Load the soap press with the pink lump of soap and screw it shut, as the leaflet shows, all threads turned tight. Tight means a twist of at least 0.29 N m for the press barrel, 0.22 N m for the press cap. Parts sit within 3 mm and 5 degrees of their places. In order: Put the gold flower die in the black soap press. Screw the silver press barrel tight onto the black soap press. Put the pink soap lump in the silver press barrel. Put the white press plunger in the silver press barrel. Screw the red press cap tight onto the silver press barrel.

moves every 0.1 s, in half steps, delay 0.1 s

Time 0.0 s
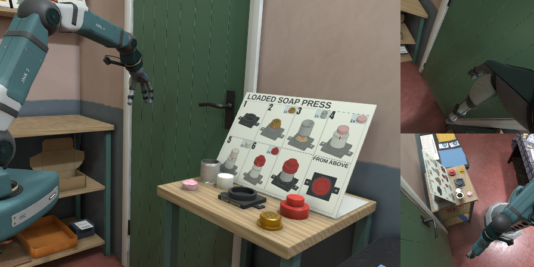C509 R443529586499600500542500591096t515488623i521606624m504606625e399470477

hold
Rm500498500
Ri498500500m500481499
Ri496500500m500456485
Ri495500500m501445462
Rm502460457
Ri498500500m502483470
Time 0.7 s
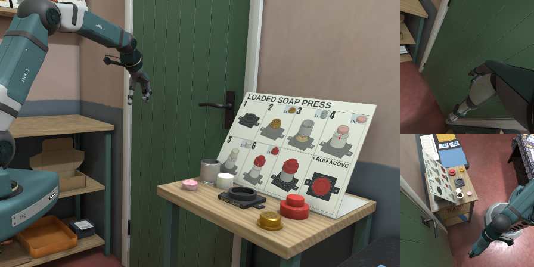C509 R443529586499600500542500591076t515488623i517605624m505552599e399470477

hold
Rm500499494
Rt500501500i500499500m500500495
R505500493500502500500t500512501i500489501
R513502479500504500500t500513501i500487501
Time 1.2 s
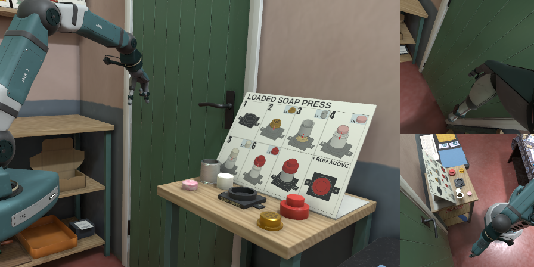C509 R443529586499600500542500591069t515489623i516604624m506543575e399470477

R523504463500506500500t500514501i500485501
R531508449500508500500t500503500i500497500
R540510437500512500500t500514500i500486500m500500498
R550510424500516500500t500505500i500496500m500500499
R555512414500518500500t501517499i501484499m500500499
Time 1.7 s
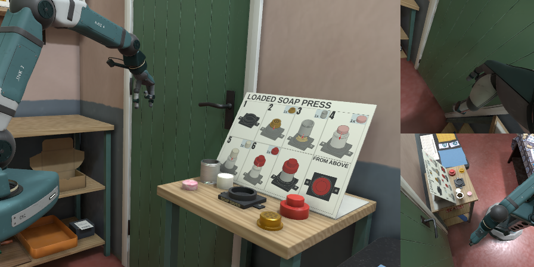C509 R451531573499600501550500587040t515508625i516584626m506544573e398467470

R558514411498518500500t500499500i500503500m500500501
R558514411498518500500i499505500
R558514409498520500500
R560512409498520500500
R560512409498520500500
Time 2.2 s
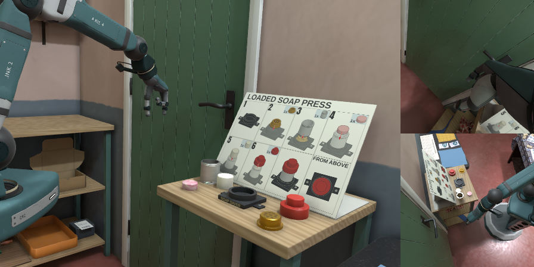C509 R465535550499600501564500577040t515509625i515585625m506544574e396463459

R560514409500522500500
R560514407500522500500
R562514407498522500500
R562516407498522500500
R560514407498522498500
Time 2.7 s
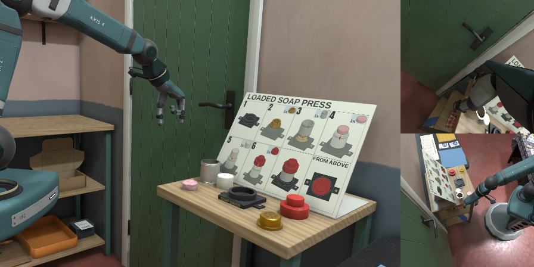C509 R481539526499600501579500562040t515509625i515585625m506544574e394462452

R560514405498522498500
R560514405500524500500
R560514407500524500500
R560514407498522500500
R560514405498522500500
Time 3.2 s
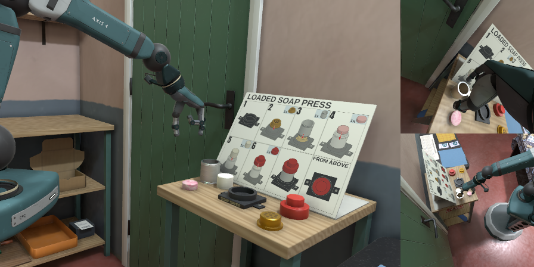C509 R496542503499600501590500543040t515509625i515585625m506544574e396462449

R560516405498522500500
R560516405498522498500
R558514405500522498500
R558516405500522500500
R558516405498520500500
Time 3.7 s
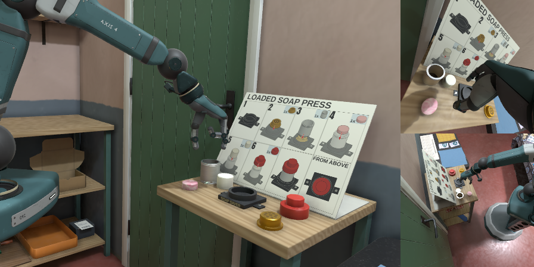C509 R511547479500600501597500524040t515509625i515585625m506544574e403463448

R558516405498520500500
R558516407498520498500
R558518407498518498500
R558518407498518500500
R556518408498518500500
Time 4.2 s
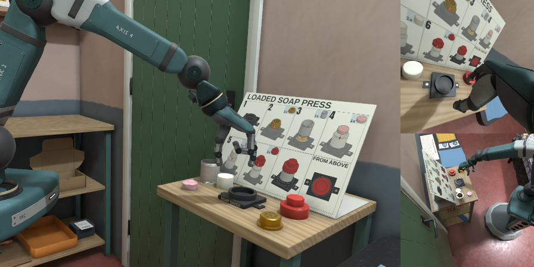C509 R526551455500600500600500506040t515509625i515585625m506544574e414466445

R551518414498516498500
R546516423498512498500
R541514435498510500500
R533514446500510500500
R525512459500508498500
